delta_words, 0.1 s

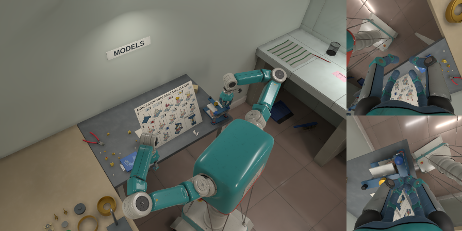R 349 1324 1205, 1 100 0, -48 1 -88, 0, tips 0 -5 124, 7 0 124, 0 6 123, -7 0 124. L -94 1243 718, 0 100 0, -74 0 -67, 34, tips 0 23 123, 23 0 123, 0 -24 123, -23 0 124. Base. Camera 1474, 1 77 64, 100 -2 0

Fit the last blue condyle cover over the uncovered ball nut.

R right 26 down 4 away 16 tipaway 0t500513492i481500488m500484490r517500489 L right 0 close 1t500499500i500500500m500500500r500500500 B500500500
